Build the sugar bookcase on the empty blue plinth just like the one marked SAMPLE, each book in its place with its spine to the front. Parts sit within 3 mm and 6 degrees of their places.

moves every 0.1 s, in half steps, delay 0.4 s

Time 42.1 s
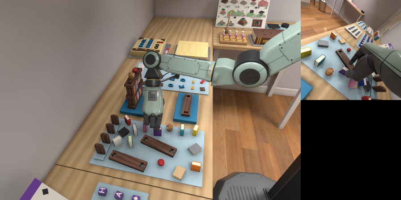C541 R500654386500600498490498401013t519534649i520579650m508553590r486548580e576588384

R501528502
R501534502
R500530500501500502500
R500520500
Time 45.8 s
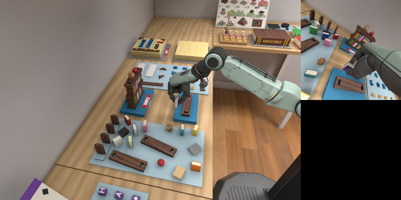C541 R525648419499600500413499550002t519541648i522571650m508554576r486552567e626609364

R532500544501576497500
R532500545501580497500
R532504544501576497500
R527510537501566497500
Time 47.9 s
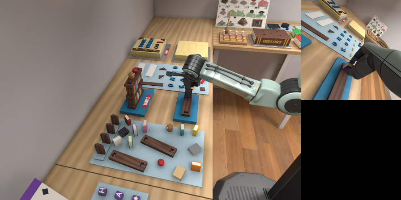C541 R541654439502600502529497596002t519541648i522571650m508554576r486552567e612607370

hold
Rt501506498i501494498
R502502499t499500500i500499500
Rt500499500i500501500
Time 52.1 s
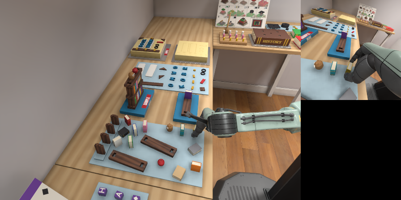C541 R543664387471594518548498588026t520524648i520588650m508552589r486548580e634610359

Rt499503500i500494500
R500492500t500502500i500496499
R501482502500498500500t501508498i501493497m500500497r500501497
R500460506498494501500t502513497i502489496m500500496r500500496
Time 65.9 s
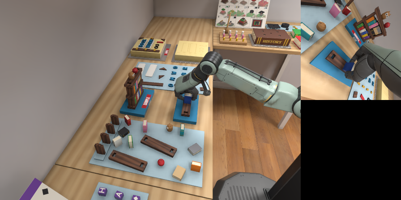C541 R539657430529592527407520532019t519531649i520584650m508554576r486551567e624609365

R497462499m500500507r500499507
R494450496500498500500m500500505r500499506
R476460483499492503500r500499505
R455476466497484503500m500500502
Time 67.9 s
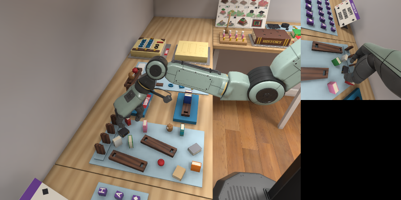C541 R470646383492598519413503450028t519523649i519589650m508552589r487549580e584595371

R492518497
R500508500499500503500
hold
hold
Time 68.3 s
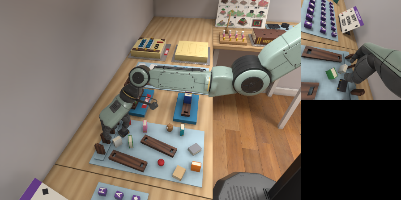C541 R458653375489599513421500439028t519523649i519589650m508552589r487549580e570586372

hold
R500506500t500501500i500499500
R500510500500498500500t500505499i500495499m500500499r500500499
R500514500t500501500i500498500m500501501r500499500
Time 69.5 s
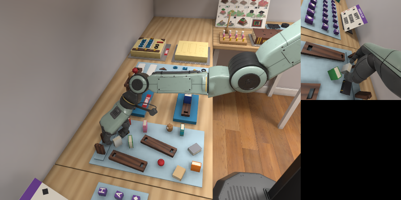C541 R458660374488599512421498438027t519524649i520588650m508553590r487548580e568584373

Rt500503500i500496500
R500502500t500504500i500495500
Rt500504500i500494500
Rt500504500i501494500
Rt500504500i501494500
R500498500t500504500i501494500
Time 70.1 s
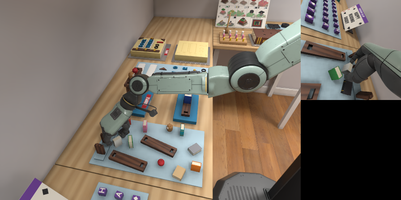C541 R458661374488598512421498438024t519526649i520586650m508553590r487548580e567583373

R500492500t500502499i500497499
R502482499t501507498i501493498m500500497r500501498
R502460499t501512497i501489496m500499496r500500496
R503440501t501513497i502488497
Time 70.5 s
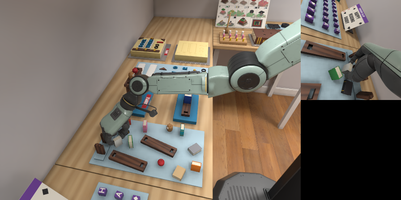C541 R458661374488598512421498438018t519529649i521580651m508553590r487548580e567583373

R512434508500504500500m500500496r500500496
R526444518500508500500m500500496r500500497
R551466532500516500500i501488497m500500496r500500497
R571486546499524498500m500500496r500501497
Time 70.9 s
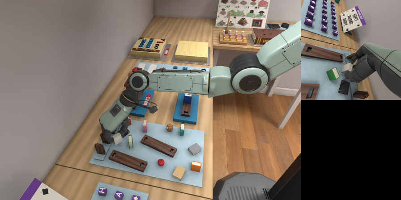C541 R458655374488598513421498438016t520530648i520578650m508552587r487548577e569585373

R590498556499530498500
R600500565502534499500m500500496r500501497
R607502568501534497500
R607502568499536498500m500501497r500501497
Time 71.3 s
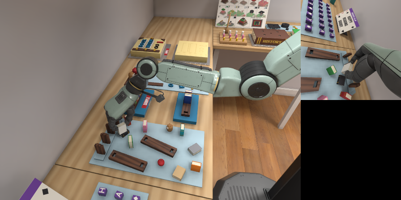C541 R466644380488598514416498446015t520531648i521578650m508552582r487548573e577591373

R608502570499536498500
R608504570501536497500
R608502570501536497500m500501499r500502499
R607502568501536497500
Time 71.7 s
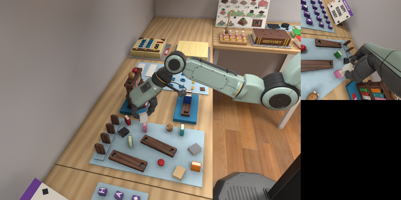C541 R488644394492598516405498468016t520531648i520578650m508553577r487550569e597602372

R607504568501536497500
R606506569501534497500
R591514559501530497500
R571528546501524497500
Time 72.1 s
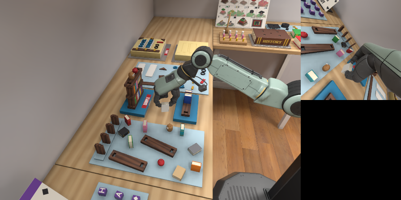C541 R512644409497599517400497495016t520531648i520578650m508554576r486552567e616608368

R546532530501516497500
R520526514
R506516504502502499500
hold
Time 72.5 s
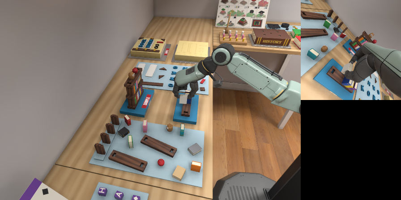C541 R533646422501599517402498519016t520531648i520578650m508554575r486552567e630609363

hold
R499502503
R498504505500502500500
R498508507
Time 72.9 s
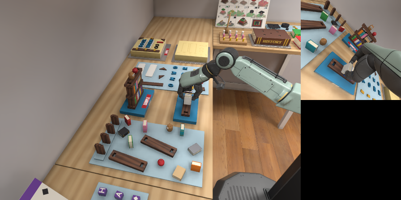C541 R538651425502599517403498524016t520531648i520578650m508554575r486552567e633610360

R500510506500502500500
R501510502
R500510500
R500508500
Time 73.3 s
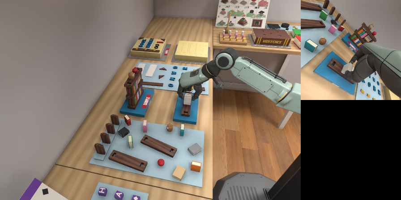C541 R538651426502599517403498524016t520531648i520578650m508554575r486552567e633610360

R500506500
hold
hold
Rt501509499i501491498
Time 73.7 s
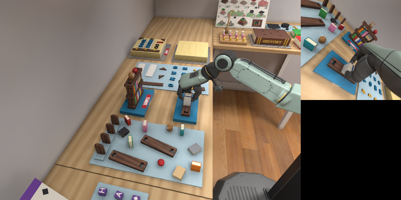C541 R538654426503599517403498525016t520531648i520578650m508554575r486552567e633610360

R500502500t500503499i500497499
Rt500499500i500501500
hold
Rt500499500i500501500
hold
Rt500497500i499503500
Rt500495500i499507500m500499504r500498504
R500494500m500498508r500497507
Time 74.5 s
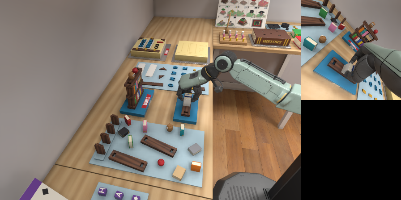C541 R538654427503599517403498525020t519529648i520581650m508554575r486552567e633609360

R500482500t500498500m500498509r500497508
R500458500m500499508r500499507
R496436500498502501500m499500506r500500505
R481420494498506501500m500500503r500500503
R462412489497512499500m500501502r500500502
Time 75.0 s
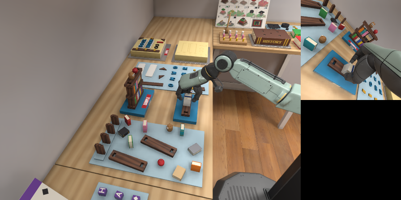C541 R538653426503599517403498525026t519524648i519587650m508552582r487549572e633610360

R426410481494520500500
R398420473493528503500
R383442468493534503500
R378464465493536503500
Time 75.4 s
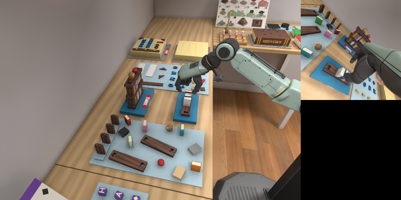C541 R535638426502599516404498528027t519524648i519588650m508552588r487549579e630609362

R377480464493536505500
R379492463494536507500
R379500465494536507500
R380502467494536507500
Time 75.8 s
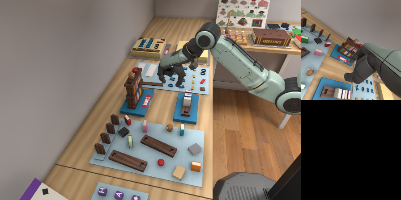C541 R513623419504599510413499549027t519524648i519588650m508553589r487549580e612606370

R390504469497532508500
R404510472497528508500
R435530480498520505500
R463550488500512504500
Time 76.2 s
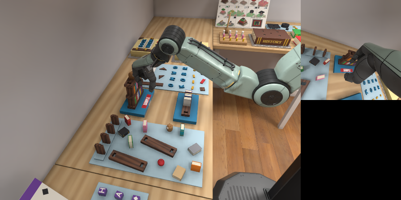C541 R486622411503600504430499572027t519524648i519588650m508553589r487549580e589598371

R485568495
R498578501
R503584503
R503584503
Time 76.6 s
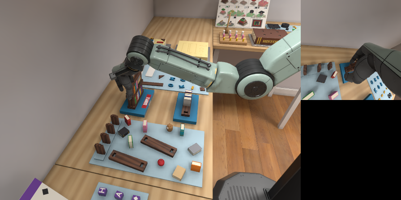C541 R467626406501600501445499584027t519524648i519588650m508553589r487549580e571587369

R503576503
R503566501
R503544501
R503522501
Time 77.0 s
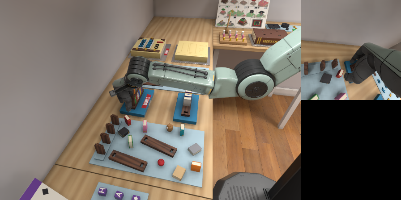C541 R466643405500600501446499584027t519524648i519588650m508553589r487549580e571587368

R501508502
hold
R500500500
hold
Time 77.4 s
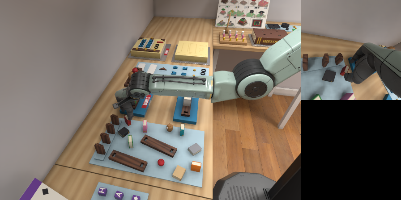C541 R466655405499600501446498584027t519524648i519588650m508553589r487549580e571587369

hold
R502506499
R502516499
R502524499
R500528500
R500528500
R500522500
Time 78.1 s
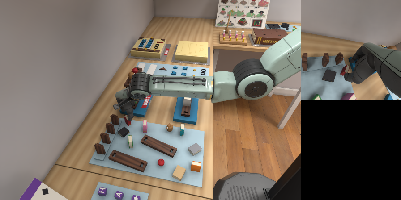C541 R466656405499600501446498584027t519524648i519588650m508553589r487549580e571587369

hold
R502502499
hold
hold
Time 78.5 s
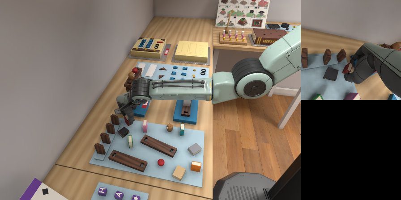C541 R466662405499600501446498584027t519524648i519588650m508553589r487549580e570586369

Ri500498500
R498502501t500504500i500495500
hold
R500500500t500504500i500494500
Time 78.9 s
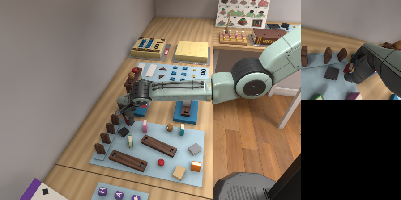C541 R466663405499600501446498584027t519524648i519588650m508553589r487549580e570586369

Rt500503500i501494500
Rt500503500i501494500
Rt500503500i501494500
Rt500501500i500497499
Rt501506499i501493498m500500498r500500498
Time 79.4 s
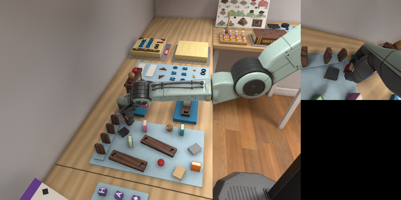C541 R466663405499600501446498584020t519528648i520583650m508553589r487549580e569586369

Rt501512498i501489497m500500496r500500496
Rt501513497i501489497
Rt501513497i502487497m500500496r500500497
Rt501513497m500500496r500500497
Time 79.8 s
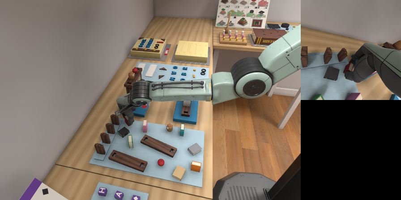C541 R466663405499600501446498584018t519529649i521579651m508553589r487549580e569586369

R500500500m500500496r500500497
Rm500500496r500501497
R500494500m500500496r500501497
R500482500
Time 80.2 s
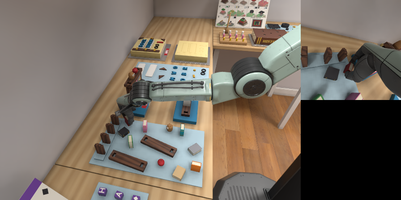C541 R466663405499600501446498584016t519530648i520578650m508553585r487549575e569586369

R500454500m500500497r500501497
R500428500
R500410500m500501498r500501498
R500402500
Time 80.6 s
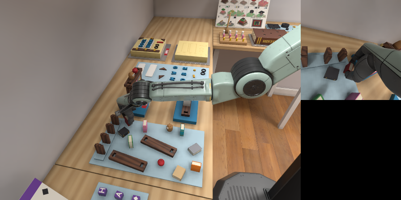C541 R466663405499600501446498584016t519530648i521578650m508553579r487550571e570586369

R503398501
R510400503499498498500
R528412506499492498500
R547426512500486500500
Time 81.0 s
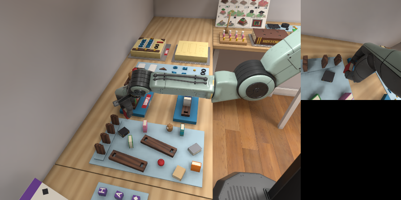C541 R466649405499600502446498584016t519530648i521578650m508553576r487551568e572588369

R561436513500482500500
R575450516499476498500
R591468521499472498500
R601490524499470498500
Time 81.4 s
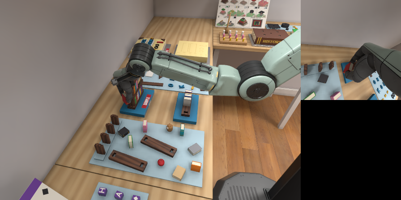C541 R469628406499600502444498583016t519530648i521578650m508554576r487551568e574589369

R610524524499466498500
R617554526499464498500
R624574528499462498500
R627580529499462498500
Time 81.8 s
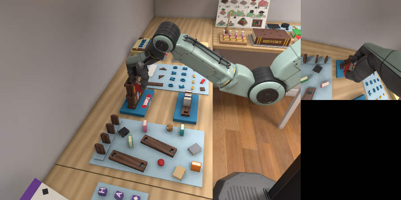C541 R485617409498600501430498572016t519530648i521578650m508554576r487551568e586597371

R624584528499464498500
R614586525500466500500
R584582517500474500500
R549574509499486498500
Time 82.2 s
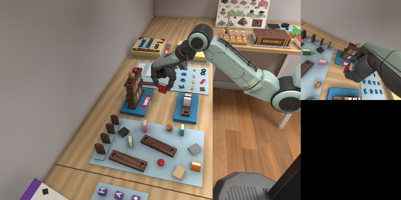C541 R511626415498600501413498550016t519530648i521578650m508554576r487551568e611606370

R519552504501494497500
R504528500t502513497r500501499
R500512500
hold
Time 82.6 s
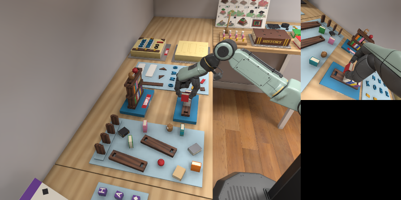C541 R535645420498600500404498527016t519530648i521578650m508554576r487551568e630609363

hold
hold
R499502503
R498504505
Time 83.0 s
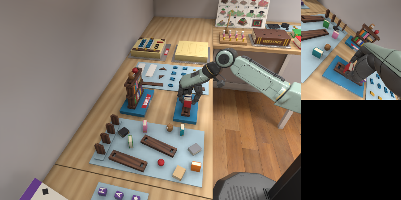C541 R537652421499600500403498525016t520530648i521578650m508554576r486552567e632609361

R498508507
R498510507500502500500
R499510503
R500510500
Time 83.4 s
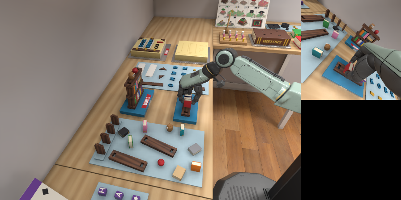C541 R537653421499600501403498525016t520530648i521578650m508554576r486552567e632609361

R500508500
R500506500
hold
hold
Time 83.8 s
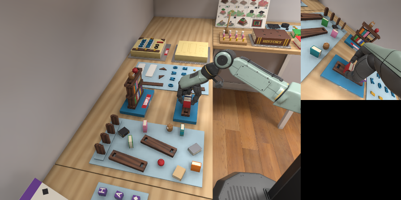C541 R537655422499600501403499526016t520530648i521578650m508554576r486552567e631609362

Rt501509498i501490497
R500502500t500503499i500497499
Rt500499500i500501500
hold
Ri500501500
